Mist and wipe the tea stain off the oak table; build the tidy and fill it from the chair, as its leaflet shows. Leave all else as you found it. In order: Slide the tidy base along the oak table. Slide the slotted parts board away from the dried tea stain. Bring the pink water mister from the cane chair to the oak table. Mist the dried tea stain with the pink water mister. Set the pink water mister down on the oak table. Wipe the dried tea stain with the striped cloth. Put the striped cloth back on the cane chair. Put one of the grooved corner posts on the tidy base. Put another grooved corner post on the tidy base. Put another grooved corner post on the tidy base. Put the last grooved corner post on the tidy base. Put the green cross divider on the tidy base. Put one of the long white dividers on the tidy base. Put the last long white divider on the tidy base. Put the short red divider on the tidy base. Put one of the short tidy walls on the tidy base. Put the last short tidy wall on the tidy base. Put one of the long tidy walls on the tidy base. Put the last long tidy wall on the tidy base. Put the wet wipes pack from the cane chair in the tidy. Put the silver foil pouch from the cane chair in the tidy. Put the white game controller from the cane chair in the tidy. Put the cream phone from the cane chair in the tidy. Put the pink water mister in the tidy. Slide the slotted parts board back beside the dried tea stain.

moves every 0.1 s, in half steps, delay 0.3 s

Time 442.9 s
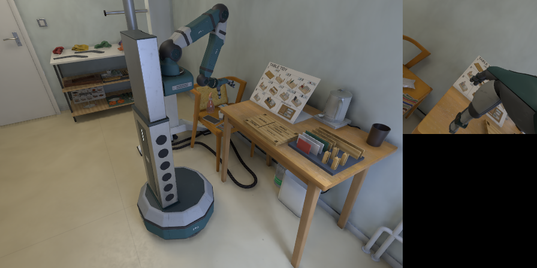C535 R540649594538588529574452547096t515488623i521606624m504606625e525533579

hold
Rm500498500
Ri498500500m500481499
Ri496500500m500456485
Ri495500500m501445462
Rm502459456
Ri498500500
Rm501496487
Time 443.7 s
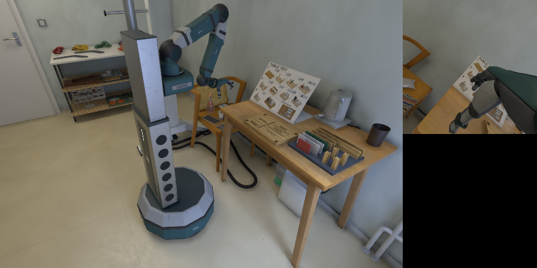C535 R540649594538588529574452547081t515488623i518606624m504562610e525533579

Rm501498493
Rm500500495
B498500497
B494500490
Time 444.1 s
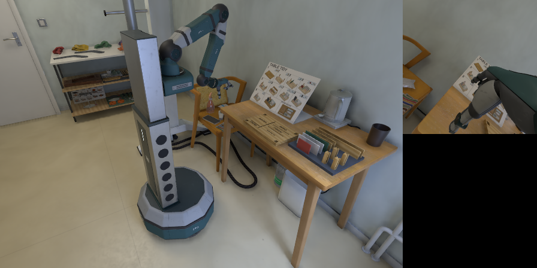C535 R540649594538588529574452547072t515488623i516605624m506544579e525533579

B487500479
B481501467
R500498498 B475501456
B469501448
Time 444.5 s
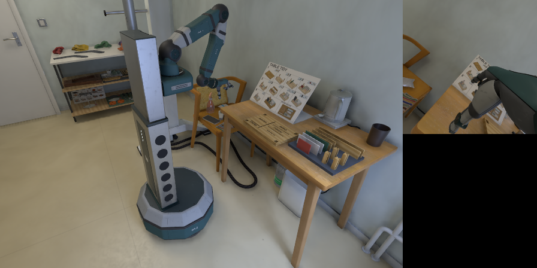C535 R540650590539588528576452545072t515488623i516605624m506544574e524533575

R500500498 B464502440
B460503431
B456503426
B453503424
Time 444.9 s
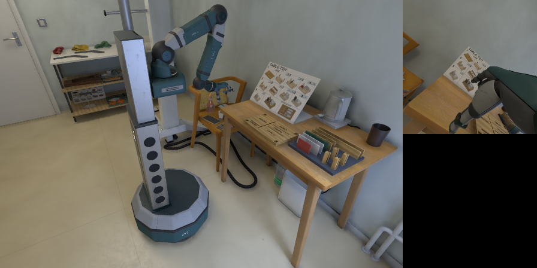C535 R538649570542588522581452533072t515488623i516605624m506544574e520533558

B452504420
B451504416
B451504418
R500500500500500500500 B452504420
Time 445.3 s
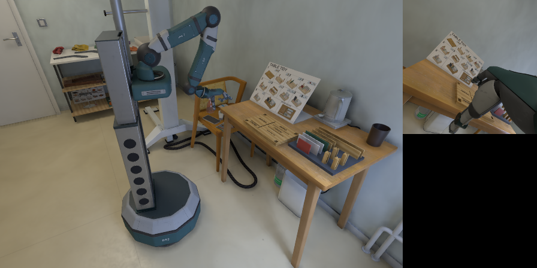C535 R528649541546588512587452514072t515488623i516605624m506544574e508533532

B453504422
B456503427
B459503434
B464502440
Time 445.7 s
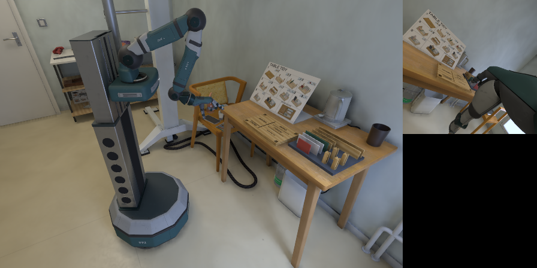C535 R513649516548588502588452495072t515488623i516605624m506544574e494533515

B469502448
B474502457
B480501467
R500500500 B486501478
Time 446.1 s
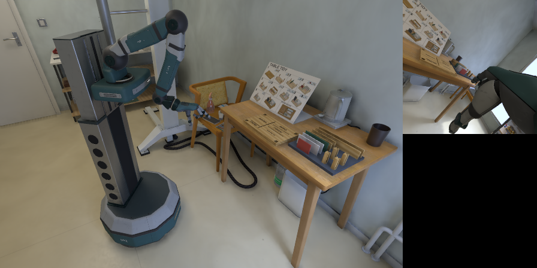C535 R493649495547588492585452477072t515488623i516605624m506544574e472533496

R502500502 B493501488
B500501494
B509501495
B517500491
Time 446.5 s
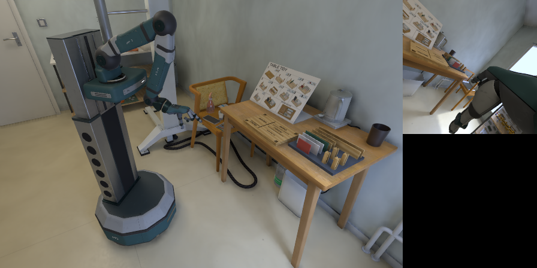C535 R486649489547588489583452472072t515488623i516605624m506544574e465533491

B526500485
B534500480
B542499477
B549499474
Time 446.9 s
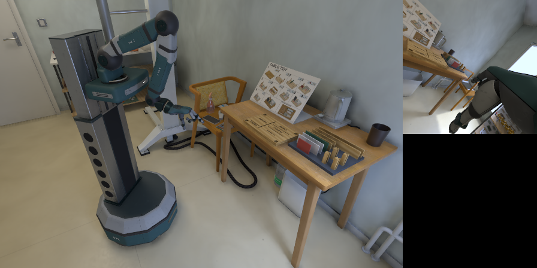C535 R491649486547588488583452470072t515488623i516605624m506544574e469533488

B555499473
B560498471
B565498468
R500500498 B569498468
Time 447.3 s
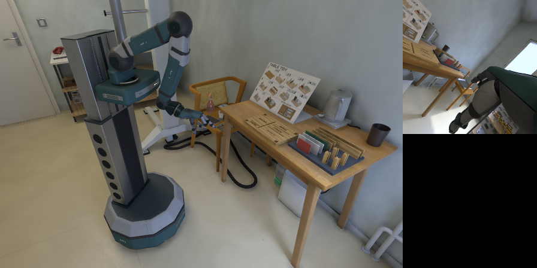C535 R507649472546588486581452465072t515488623i516605624m506544574e486533476

B572497468
B573497466
B574497467
B573497468
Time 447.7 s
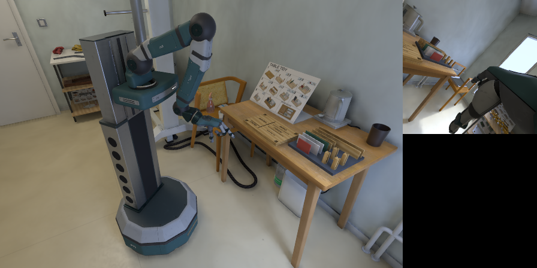C535 R526649454545588482578452459072t515488623i516605624m506544574e502533462

B572497469
B569498471
B566498473
B562498474
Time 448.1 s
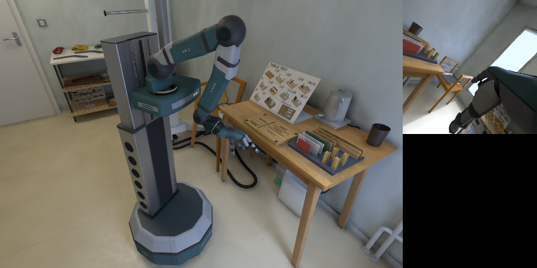C535 R550649425542588477573452451072t515488623i516605624m506544574e530533433

B556498476
B550498480
B543499483
B536499487
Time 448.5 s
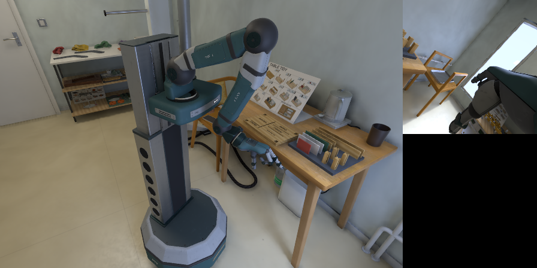C535 R567650402540588474569452445072t515488623i516605624m506544574e547533411

R500500502 B527499489
B519499492
B510499497
hold
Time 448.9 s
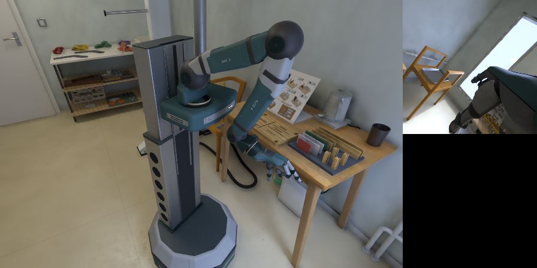C535 R575650389539588472566452442072t515488623i516605624m506544574e555533401

hold
hold
hold
hold
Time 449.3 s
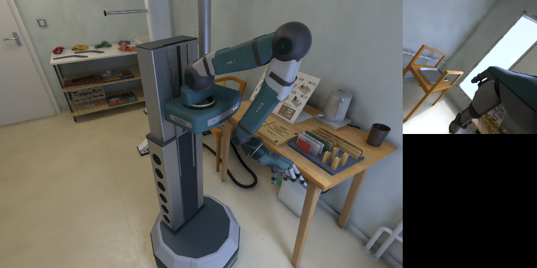C535 R578650386539588472566452442072t515488623i516605624m506544574e558533396

hold
R534482516502490504500t500501500i500499500 B500500500
R570462531504478510500t500505502i500495502m500500499
R589452543504474512500t500502501i500498501m501500500
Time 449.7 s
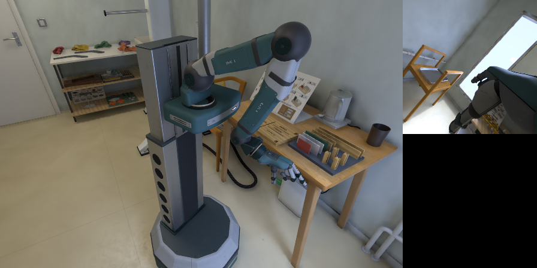C535 R577649386539588472566452442072t515488623i516605624m506544574e558533396

R589452545504474512500i499500500
R585452547504476512500t500499500
R581452555504476512500
R573454567504474514500m499500500
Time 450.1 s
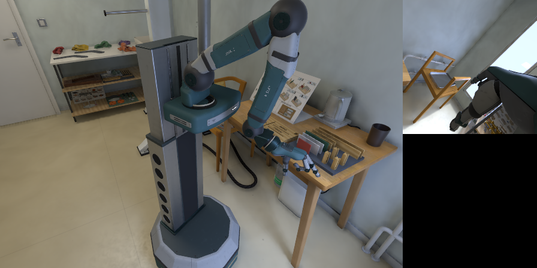C535 R591642393537591479576458451068t515490624i516603625m506544574e557521407

R567454575502474512500
R557456581502474512500
R549460589502474512500
R541462596502474512500
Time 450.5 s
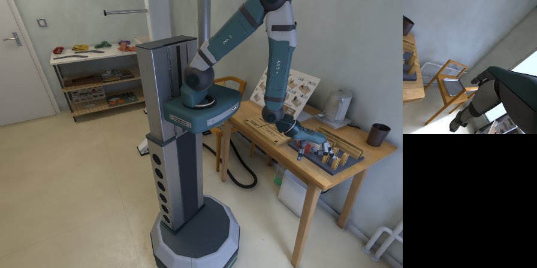C535 R608632407530595488589468467068t515490624i515602625m506544574e549505425

R535462598502474512500
R531462600502474512500
R527462602502474512500
R523462604500474510500
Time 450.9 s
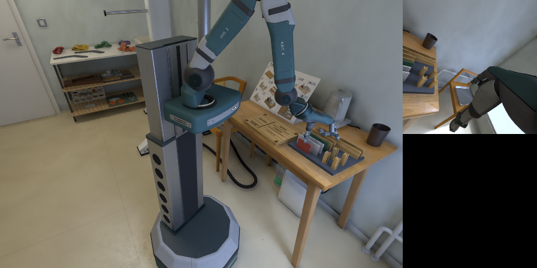C535 R616625423524597493595475482068t515490624i515602625m506544574e545500433

R519462604500474510500
R513464604500476512500
R509464606500476512500
R505464606498474510500
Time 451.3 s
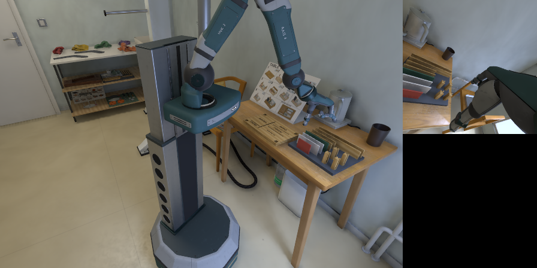C535 R621616445516599497599484502068t515490624i515602625m506544574e537494444

R501464606498474510500
R497464606498476512500
R493464608498476512500
R491466608498476510500
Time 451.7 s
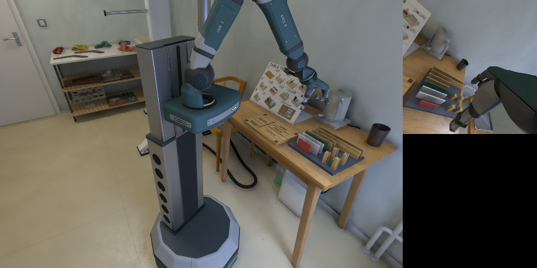C535 R622608466509600497598492520068t515490624i515602625m506544574e532492450

R491468600496478508500
R493480566498486506500
R496492528
hold
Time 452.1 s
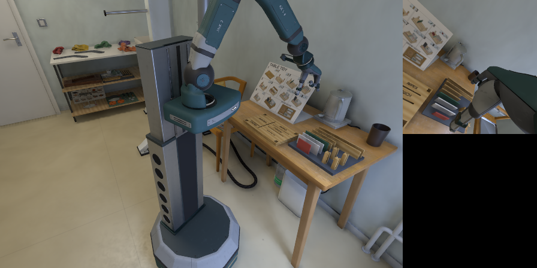C535 R621602485502600496594499535068t515490624i515602625m506544574e530492453

hold
hold
hold
R498502500
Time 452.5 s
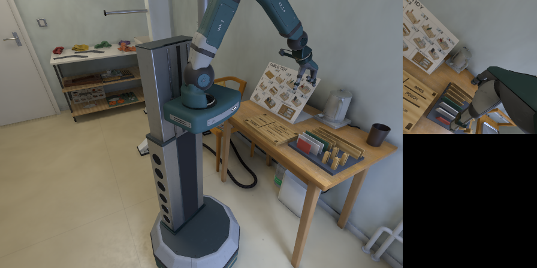C535 R620600490500600495592501539068t515490624i515602625m506544574e530492455

R498510500e500510500
R500520500e500522500
R500530500e500532500
R500538500e500538500
R500548500e504544502
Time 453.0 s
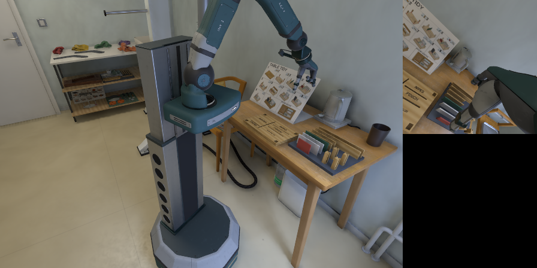C535 R620602490500600495592501539068t515490624i515602625m506544574e530494456

R500554500e506546502
R500550500e504544502
R500544500e500542500
R500540500e500542500
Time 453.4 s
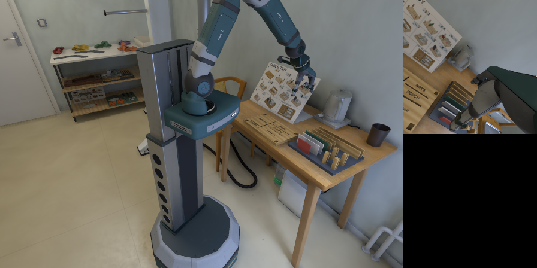C535 R620609490500600495592501539068t515490624i515602625m506544574e530500456

R500540500e498542500
R500542500e498542500
R500544500e500544500
R500544500e500544500
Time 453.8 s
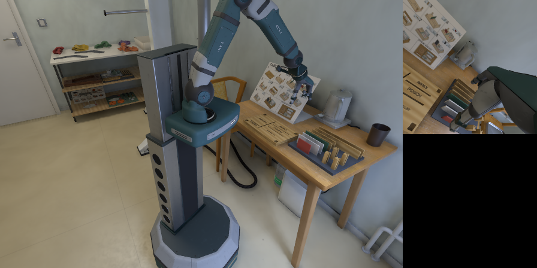C535 R620619491500600495592501539068t515490624i515602625m506544574e531509456

R500542500e498544500
R500542498e498544500
R498542498e500544500
R500544500e500542500
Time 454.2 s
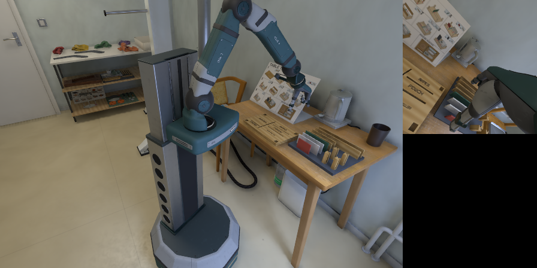C535 R620629491500600495592501539068t515490624i515602625m506544574e531521456

R500542500e500542500
R500542500e500542500
R500542500e500542500
R500542500e500542500
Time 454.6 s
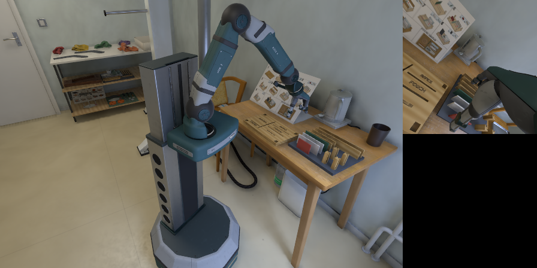C535 R620637490501600495592501539068t515490624i515602625m506544574e531528456

R500542500e500542500
R498540500e498542500
R498538500e496542500
R500532500e494540498
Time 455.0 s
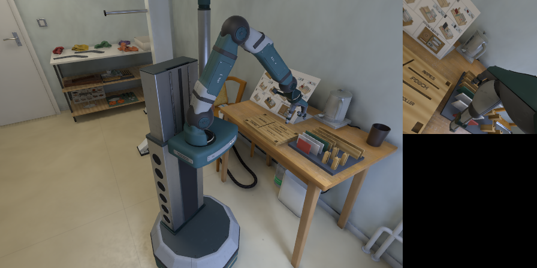C535 R620646490500600495592501539068t515490624i515602625m506544574e531537456

R500522500e494530498
R500510500e496516498
hold
hold
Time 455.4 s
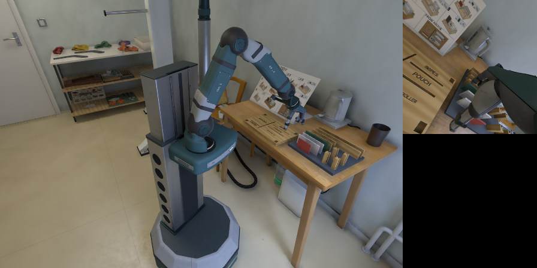C535 R620654491500600495592501539068t515490624i515602625m506544574e530545456

R500532504498494498500
R500564508494490494500
R502578510494488494500
R500570508496490496500
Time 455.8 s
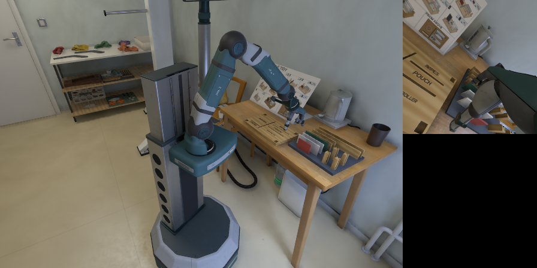C535 R620655491501600495592501539068t515490624i515602625m506544574e529547455

R498556504498494496500
R498544502
R498534500
R500528500
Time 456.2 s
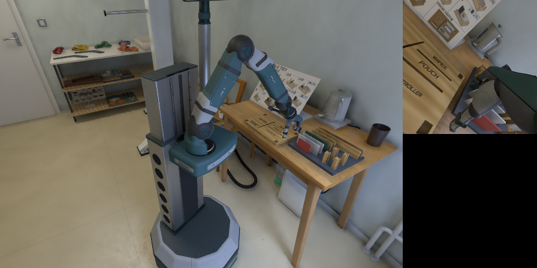C535 R620670492504600492589500546068t515490624i515602625m506544574e540553460

R500524500
R500520500
hold
R500504500
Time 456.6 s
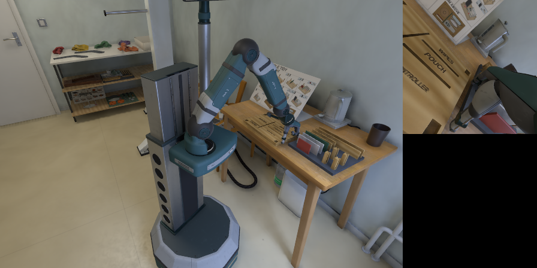C535 R620677492505600492589499546068t515490624i515602625m506544574e543555461

hold
hold
R494500508500498500500
R490500516
R488500520502498502500
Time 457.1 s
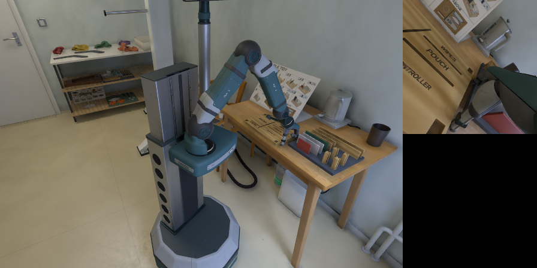C535 R620679492505600492589499546068t515490624i515602625m506544574e545556462

R488500522i501502500
R484500530504500502500
R478500538506500502500t503499500
R476500542506500504500t504499500i503502500
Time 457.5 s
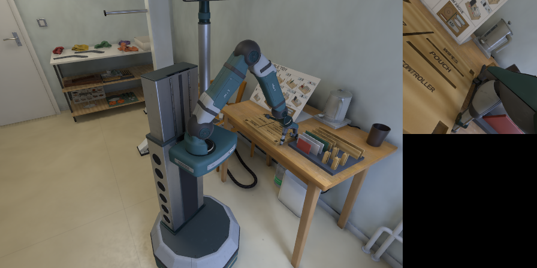C535 R619679495505600493588499547068t513490624i513602625m506544574e544556463

R475500546506500504500t505499500
R475500548506500504500i503501500
R475500548506500504500t506499500
R475500548508500504500
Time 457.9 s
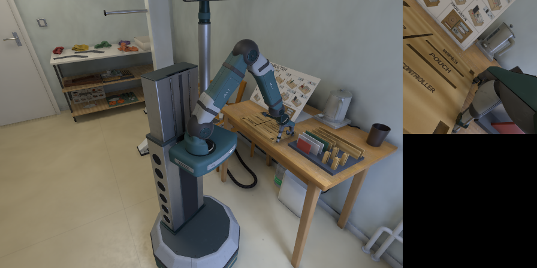C535 R615679501503600496588499547069t512490623i514604624m506544574e543556465

R475500548508500504500
R473498548508500504500i502500500
R475498548506500504500
R475498548506498504500
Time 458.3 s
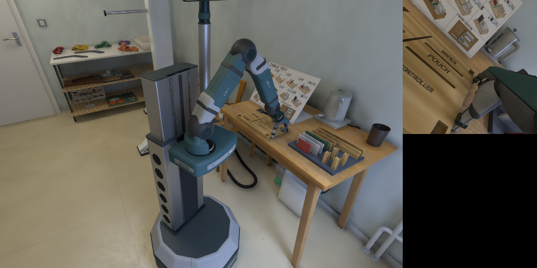C535 R610680511500600501588499547069t514490623i515604624m506544574e541556468

R475500548508500504500
R473500548508500504500
R473500548508500504500
R475500548508500504500
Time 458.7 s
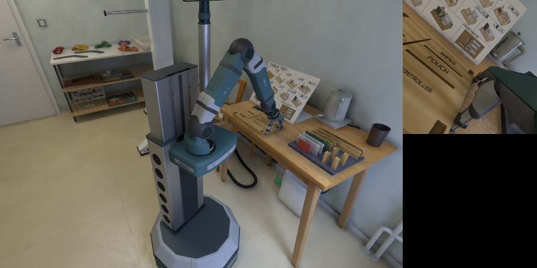C535 R605679521497600506588500548070t516489623i516604624m506544574e539556472

R475500548508500504500
R475500548508500504500i501499500
R475500546508500504500i501497501
R478500538i501496501
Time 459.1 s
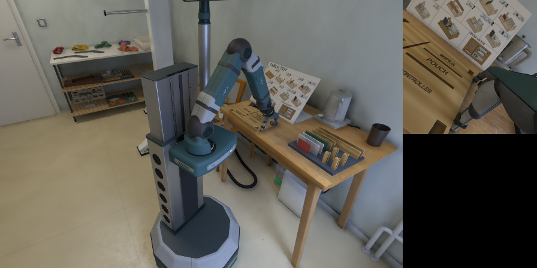C535 R600679530495599511588499548070t516489623i516604624m506544574e538557475

R484498530504500502500i501495501
R486498526504500502500t503501500i501495502
R486500526504500502500i501495502
R486500524t503502500i502494502
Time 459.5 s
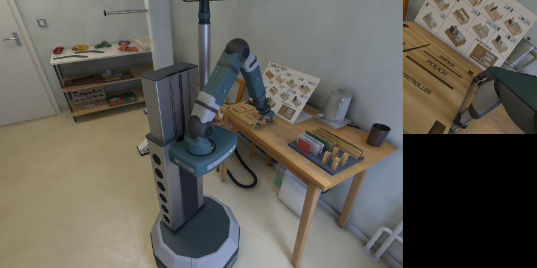C535 R595680539492598516588499548069t516489623i515602624m506544574e537558479

R486500524504500502500
R486500524t502502500
R488500522504500502500t502503500i501498500
R492498514t502504501i501499500
